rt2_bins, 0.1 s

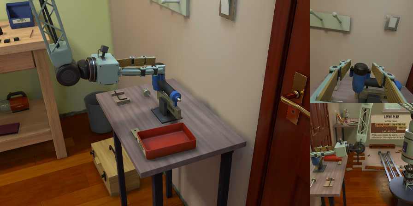R 970 411 194, 99 0 -12, 0 -100 0, 86. Base. Camera 538 -681 672, 32 81 -48, 92 -38 -3

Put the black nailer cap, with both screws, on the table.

0 129 128 130 128 143 130 117 128 128 128
